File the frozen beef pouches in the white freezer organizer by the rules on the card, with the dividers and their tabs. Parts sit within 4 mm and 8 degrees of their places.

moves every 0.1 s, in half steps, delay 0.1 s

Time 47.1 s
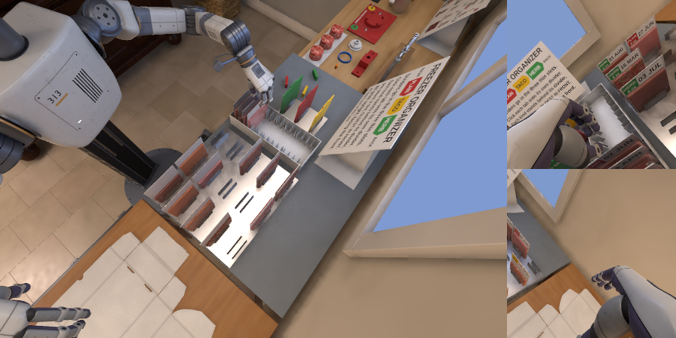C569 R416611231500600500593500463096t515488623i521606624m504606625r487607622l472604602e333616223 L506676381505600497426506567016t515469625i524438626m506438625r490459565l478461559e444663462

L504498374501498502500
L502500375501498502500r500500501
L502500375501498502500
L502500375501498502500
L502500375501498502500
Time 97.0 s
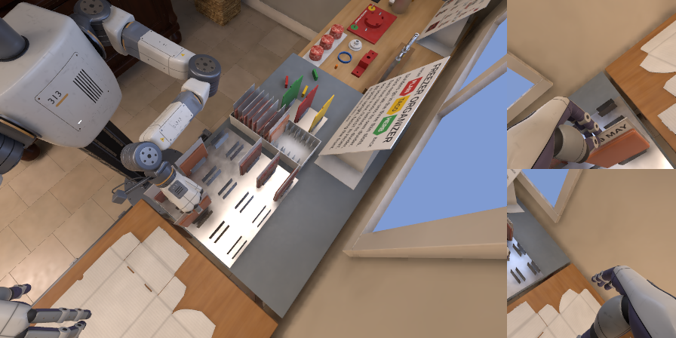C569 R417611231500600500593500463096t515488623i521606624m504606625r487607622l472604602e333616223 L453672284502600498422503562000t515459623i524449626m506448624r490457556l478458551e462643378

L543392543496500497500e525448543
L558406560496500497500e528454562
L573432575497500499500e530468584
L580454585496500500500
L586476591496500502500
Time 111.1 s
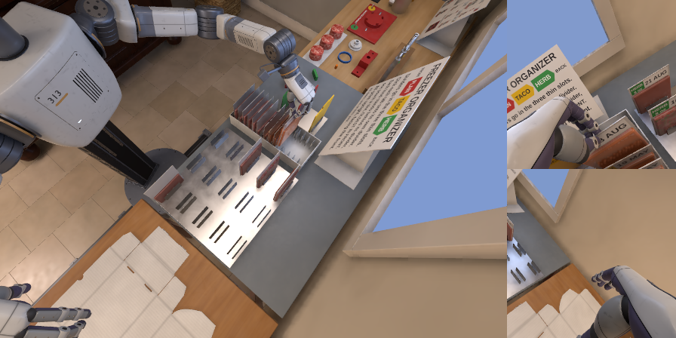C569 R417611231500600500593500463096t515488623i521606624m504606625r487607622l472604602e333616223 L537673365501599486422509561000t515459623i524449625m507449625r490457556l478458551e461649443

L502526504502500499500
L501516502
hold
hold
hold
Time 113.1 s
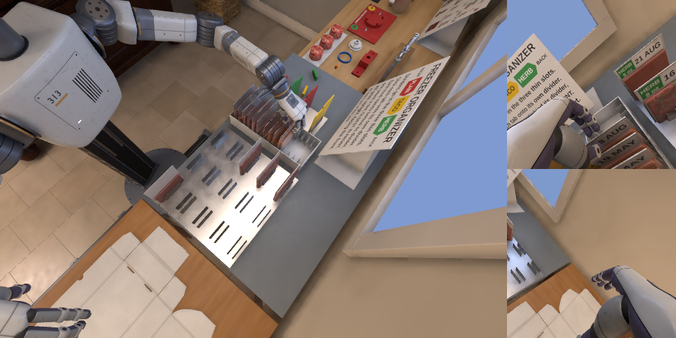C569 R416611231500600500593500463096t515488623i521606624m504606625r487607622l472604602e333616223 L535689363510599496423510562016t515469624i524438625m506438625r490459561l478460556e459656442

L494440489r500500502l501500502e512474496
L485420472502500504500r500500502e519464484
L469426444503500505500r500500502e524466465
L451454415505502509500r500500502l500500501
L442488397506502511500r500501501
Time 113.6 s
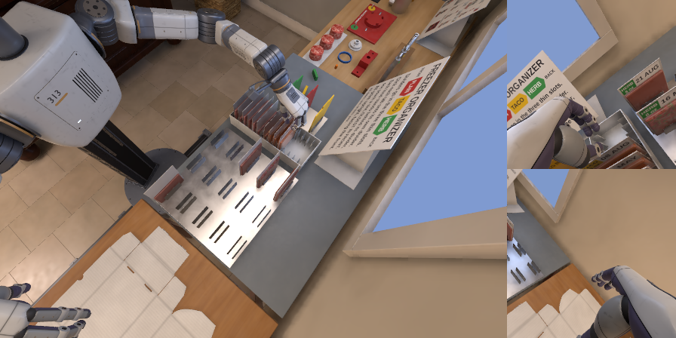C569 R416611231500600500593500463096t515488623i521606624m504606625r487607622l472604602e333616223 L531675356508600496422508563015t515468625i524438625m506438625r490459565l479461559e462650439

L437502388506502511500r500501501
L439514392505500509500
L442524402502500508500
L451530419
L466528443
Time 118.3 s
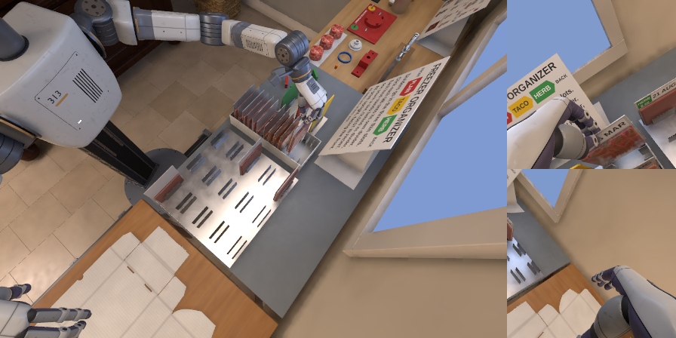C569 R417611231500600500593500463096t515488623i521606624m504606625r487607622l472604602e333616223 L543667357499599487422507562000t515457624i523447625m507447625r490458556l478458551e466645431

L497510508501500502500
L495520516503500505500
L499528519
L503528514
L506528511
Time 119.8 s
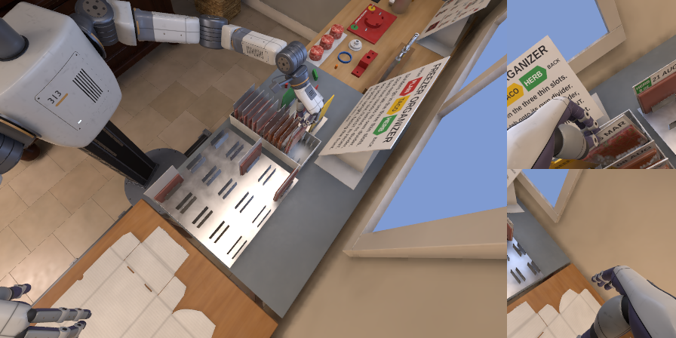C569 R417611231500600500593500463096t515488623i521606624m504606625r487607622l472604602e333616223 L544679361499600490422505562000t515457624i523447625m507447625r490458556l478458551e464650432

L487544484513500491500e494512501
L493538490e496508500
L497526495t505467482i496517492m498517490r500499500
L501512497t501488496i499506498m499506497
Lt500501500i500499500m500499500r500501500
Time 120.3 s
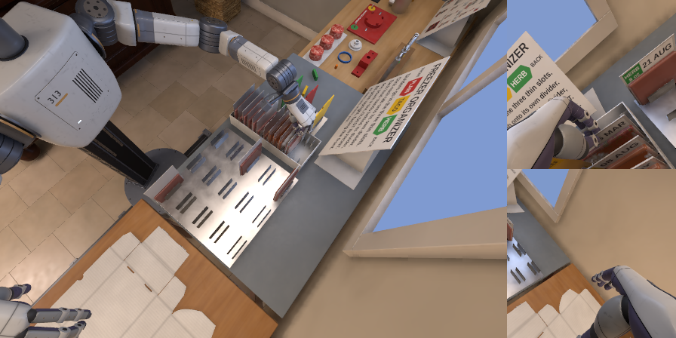C569 R417611231500600500593500463096t515488623i521606624m504606625r487607622l472604602e333616223 L541689358505600499422505563000t515457624i524447625m507447625r490458556l478458551e463653432

L502500499t500503500i500497500m500497500r500501500
L502502499t500504500i500495500m500495500
Lt500510499i500491500m500491500r500501504l500501504
Li500494500m500495500l500501503
Lt500505500r500501507l501502505
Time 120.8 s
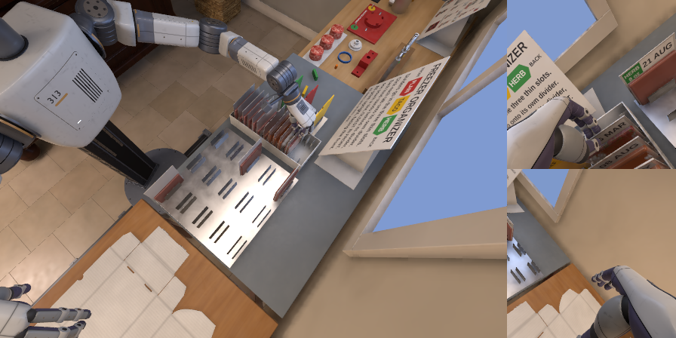C569 R416611231500600500593500463096t515488623i521606624m504606625r487607622l472604602e333616223 L542689358505600499422505563008t515463624i524441625m506440625r490459557l478459552e463653432

Ll500500503
L500488500i500501500r500500504l500500503
L500470500r500500502l500500502
L492442497r500500502
L479418490l500500501
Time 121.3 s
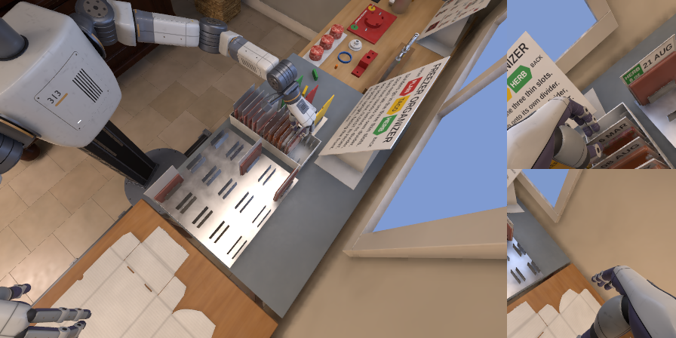C569 R417611231500600500593500463096t515488623i521606624m504606625r487607622l472604602e333616223 L542687358505600499422505563015t515468624i524438625m506438625r490460565l478460557e464652432

L453422479501500502500l500500501
L424448467500500504500
L402482459501500506500
L393496454501502506500
L391504455501502506500l501501501e497508506
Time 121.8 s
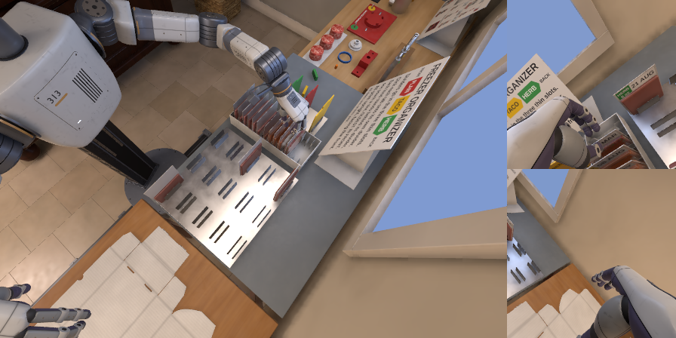C569 R416611231500600500593500463096t515488623i521606624m504606625r487607622l472604602e333616223 L529674352504600499422504563015t515468624i524439625m506438625r490460566l478460559e464649434

L391510455
L397518459500500504500
L407528460
L427532468
L450526478
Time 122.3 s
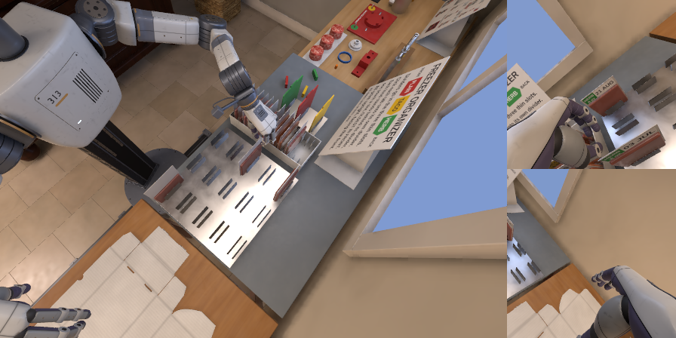C569 R416611231500600500593500463096t515488623i521606624m504606625r487607622l472604602e333616223 L504677342501600499422501563015t515468624i524439625m506438625r490460566l479461560e463653434

L474516489501500502500
hold
hold
hold
hold
L500504500
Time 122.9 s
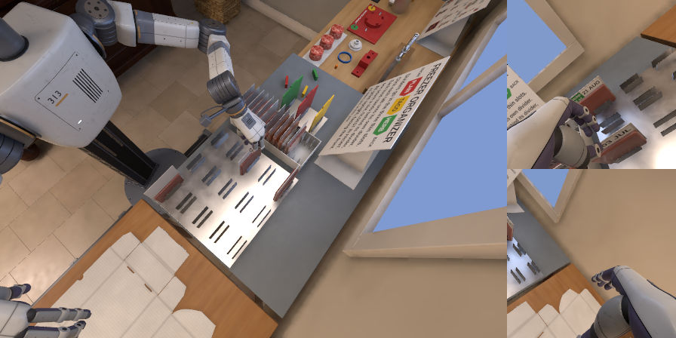C569 R416611231500600500593500463096t515488623i521606624m504606625r487607622l472604602e333616223 L497680339500600500422500563015t515468624i524439625m506438625r490460566l479461560e462656433

L502520499500502500500
L503540501t500495500i500505500m500504500
L503546501
L501542502t500495500i500505500m500505500
L502526499t500495500i500505500m500505500
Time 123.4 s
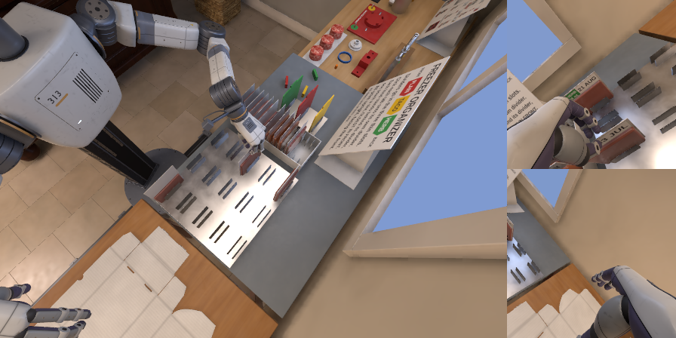C569 R416611231500600500593500463096t515488623i521606624m504606625r487607622l472604602e333616223 L498687339500600500423500564007t515464624i524443625m506442625r490460566l479461560e461658434

Lt500496500i500505500m500505500
Lt500495500i499505500m500505500
Lt501493498i499504499m500503499
Lt503476489i497512494m499510494r500500497l500499498
Lt506461477i495519490m498517489l501500497
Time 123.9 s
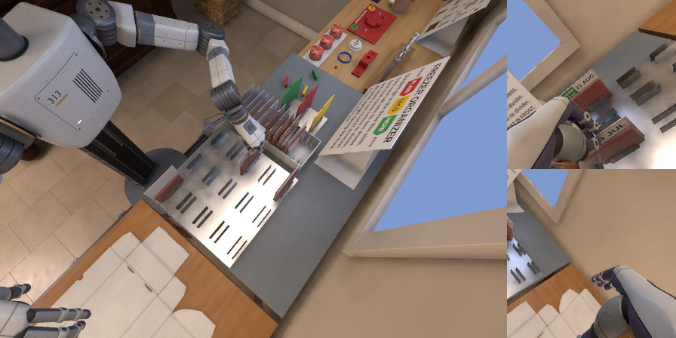C569 R416611231500600500593500463096t515488623i521606624m504606625r487607622l472604602e333616223 L498689339500600500423500564000t515460625i524447626m507447625r490460566l479461560e460659434

Lt507458473i494521488m498519487r500500497l501500497
Li493522488m498520487r500500497l501500498
Li494523488r500500497l500500498
Lr500500497l500500498
Lr500500497l500500498
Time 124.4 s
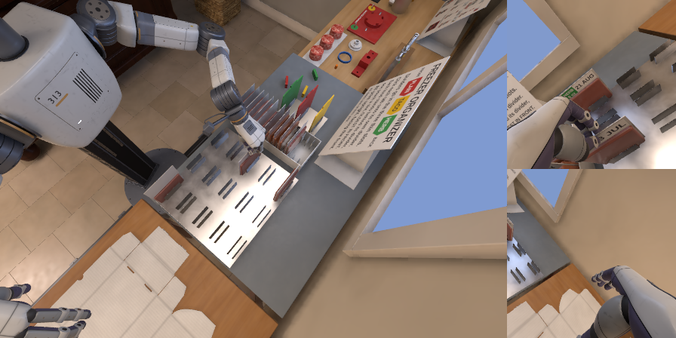C569 R416611231500600500593500463096t515488623i521606624m504606625r487607622l472604602e333616223 L498689339500600500423500564000t515458624i524448625m506448624r490460561l479461555e460660434

hold
L498496501r500499497l500499498
L498484501
L500464500
L501432502499500498500r499499499l500499499
L500400500498500496500e519456497
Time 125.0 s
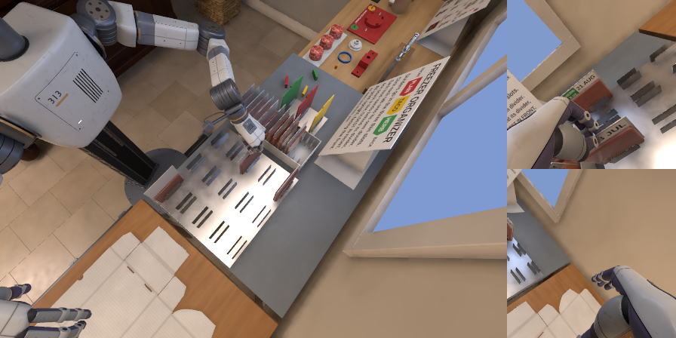C569 R417611231500600500593500463096t515488623i521606624m504606625r487607622l472604602e333616223 L498687339500600500423500564000t515458624i524448625m506448624r490459557l479460552e461659434

L505378502495500496500e521446493
L514372506495500496500r500498499l500499499e522440491
L532378510495500498500
L551386516495500498500
L572400521493500499500
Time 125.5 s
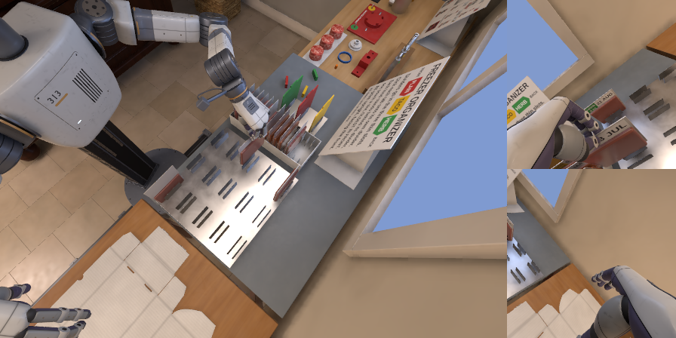C569 R416611231500600500593500463096t515488623i521606624m504606625r487607622l472604602e333616223 L501661340503600497423505564000t515458624i524448625m506448624r490457556l478458551e465647432

L591416527494500501500
L606438531494500501500
L614458533495498503500
L619480533495498503500
L621500534493498504500
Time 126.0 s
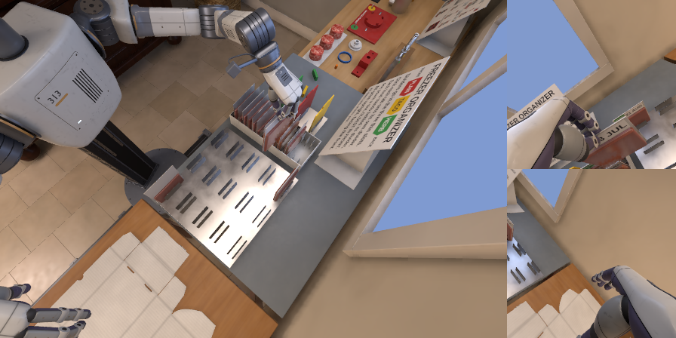C569 R416611231500600500593500463096t515488623i521606624m504606625r487607622l472604602e333616223 L522643346502600492423507563000t515458624i524448625m506448624r490457556l478458551e468637429

L611530532
L593564526496498502500
L566590518
L537608510497500499500e493542504
L513598504
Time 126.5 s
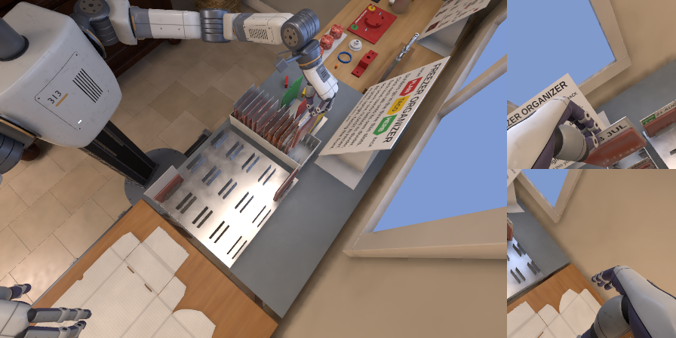C569 R417611231500600500593500463096t515488623i521606624m504606625r487607622l472604602e333616223 L546651353499599488422506562000t515458624i524448625m506448624r490457556l478458551e469637422

L502574504
L498540501
hold
hold
L500498500
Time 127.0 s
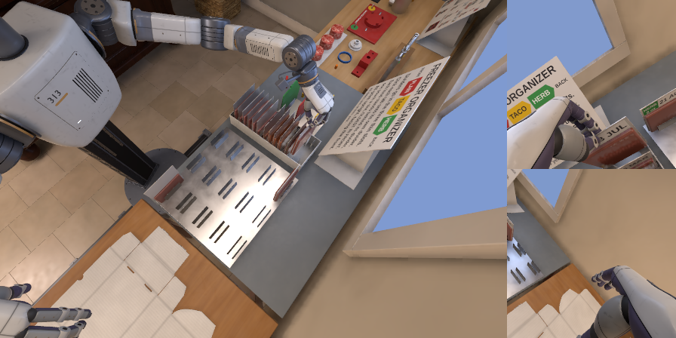C569 R417611231500600500593500463096t515488623i521606624m504606625r487607622l472604602e333616223 L548667353499599487422508563000t515458624i524448625m506448624r490457556l478458551e468644424

hold
L499500503
L497508508497496504500
L495518516496494505500
L498526517497494504500
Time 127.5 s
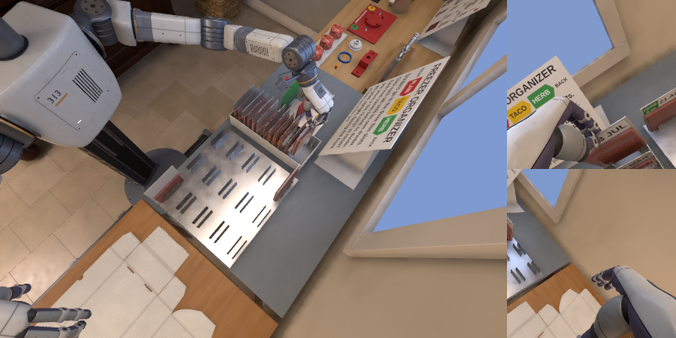C569 R417611231500600500593500463096t515488623i521606624m504606625r487607622l472604602e333616223 L548667354499599487422508562000t515458624i524448625m506448624r490457556l478458551e468644424

L502528512
L506528511
L507530510
L505528506
L502524504501500497500t506460474i493523487
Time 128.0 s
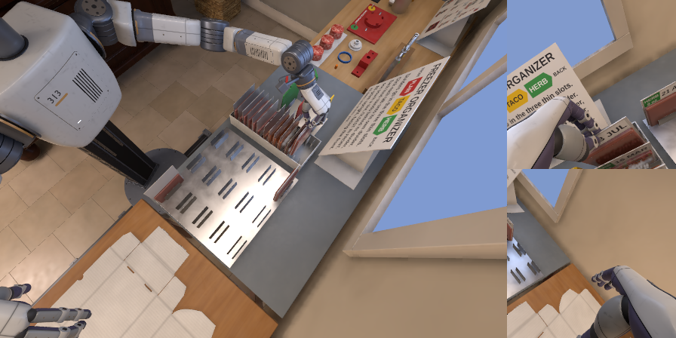C569 R417611231500600500593500463096t515488623i521606624m504606625r487607622l472604602e333616223 L548674357498599486420507560000t515458624i524448625m506448624r490457556l478458551e466648426

L501516502
L501506502
hold
hold
L491516491510500493500
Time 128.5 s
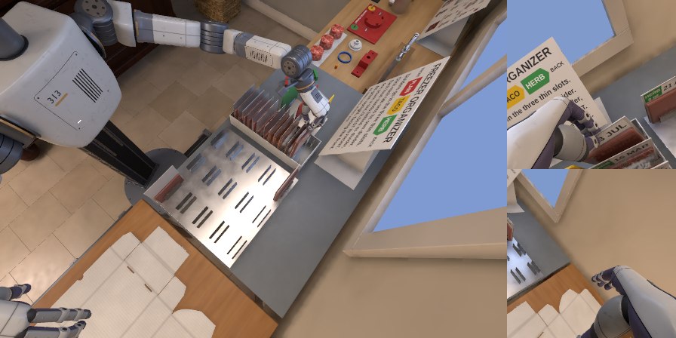C569 R417611231500600500593500463096t515488623i521606624m504606625r487607622l472604602e333616223 L549678357499599486420507560000t514458624i524448625m506448625r490457556l478458551e466649426

L484534481515500485500
L480548479517500485500
L485546483511500490500
L491536491506500495500
L495528496t504468483i495518491m499515491
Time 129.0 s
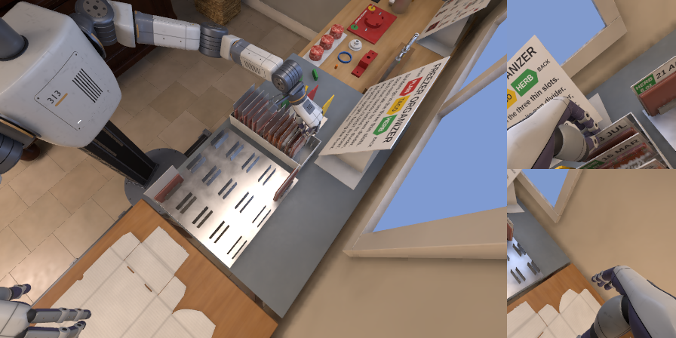C569 R416611231500600500593500463096t515488623i521606624m504606625r487607622l472604602e333616223 L546687354507600495421508560000t514458624i524448625m506448625r490457556l478458551e465653427

L502514499t501488496i498506498m500506498
L504504498t500501500i500499500m500499500
Lt500503500i500497500m500497500
L501500497t500504499i500495499m500495499
Lt500509500i501490500m500491500r500502504l500502504
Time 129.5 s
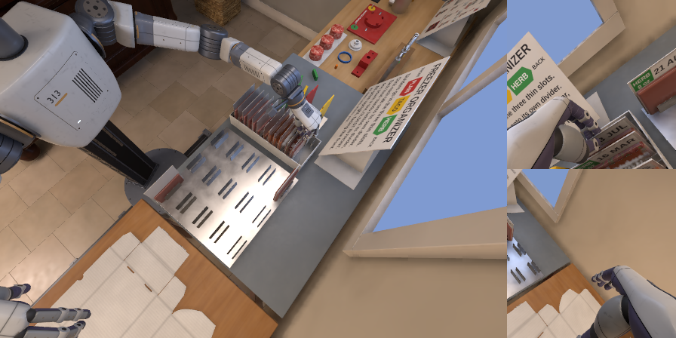C569 R416611231500600500593500463096t515488623i521606624m504606625r487607622l472604602e333616223 L546689354508600496421509560001t514461624i524446625m506445625r490457556l478458551e464655426

Li500493500m500494500r500501503l500501503
Lt501504500r500502506l501502505
L500488500t501501500r500501504l501500503
L500466500r500500504l500500503
L496438488501500502500r500500502l500500502
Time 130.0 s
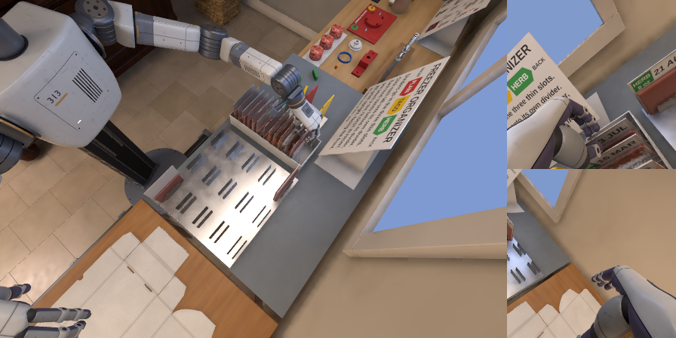C569 R416611231500600500593500463096t515488623i521606624m504606625r487607622l472604602e333616223 L546688354508600496421509560015t515469624i524438625m506438625r490459562l478460556e464654426

L487418466r500500502
L475426434503502505500r500500502l500500501e518460457
L464454404504504507500r500500502l500500501e515468438
L456486385505504509500r500501501e512478419
L454504377505504509500r500501501
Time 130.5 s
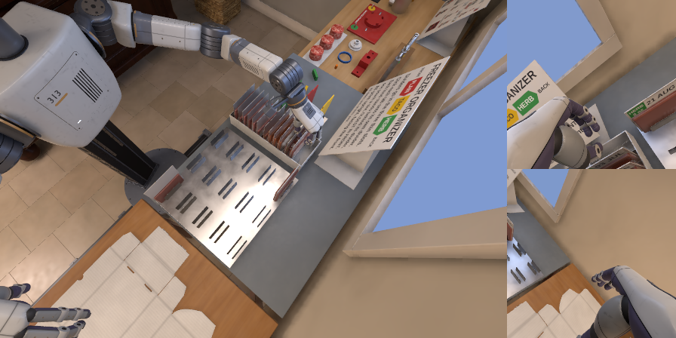C569 R416611231500600500593500463096t515488623i521606624m504606625r487607622l472604602e333616223 L541674340504600497422505562016t515469624i524438625m506438625r490459566l478460559e468647419

L455514384504502507500l501501501
L456524390502502504500
L464530408501502502500
L476528436
L487520466
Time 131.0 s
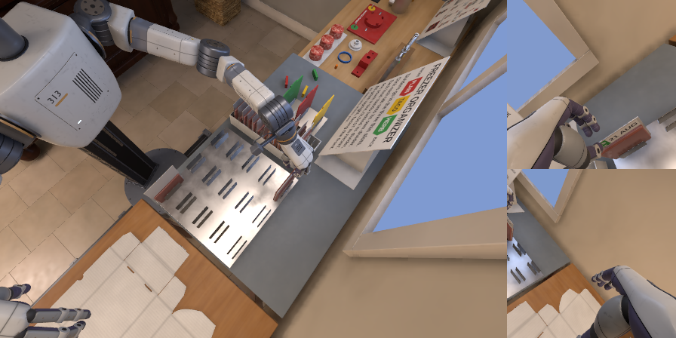C569 R416611231500600500593500463096t515488623i521606624m504606625r487607622l472604602e333616223 L531678315500600500423500563016t515469624i524438625m506438625r490460566l479461560e467646399

L495510487
hold
hold
hold
L500520500
L500540500t500496500i500504500m500504500
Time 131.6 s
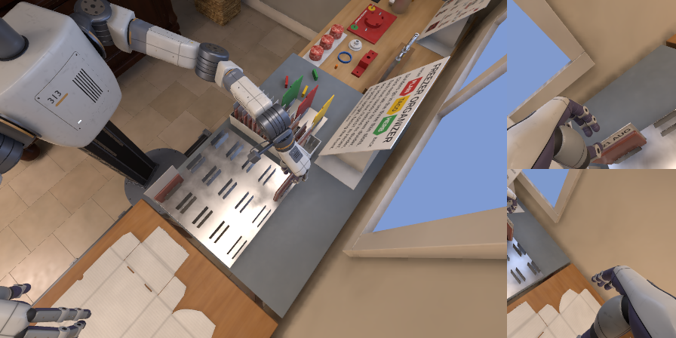C569 R416611231500600500593500463096t515488623i521606624m504606625r487607622l472604602e333616223 L530680312500600500423500563016t515469624i524438625m506438625r490460566l479461560e466647395

L503550501
L503542501t500496500i500504500m500504500
L503524501t500497500i500505500m500504500
L500512500t500497500m500504500
Lt500497500i500505500m500504500
